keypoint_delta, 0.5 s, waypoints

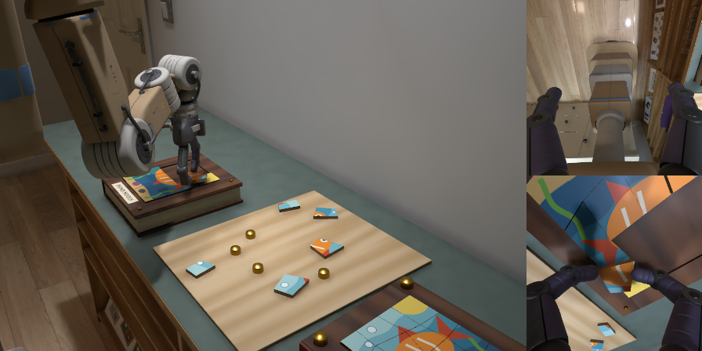R -171 482 984, 1 100 0, 11 0 99, 35, tips 0 -26 131, 0 26 131. L -636 221 789, 0 100 0, 84 0 55, 126, tips 0 75 146, 0 -74 147. Base. Camera 551, -1 44 90, 100 3 0

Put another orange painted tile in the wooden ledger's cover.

R466500518513501516481501485t500509496i500485494 L500500500 B500500500
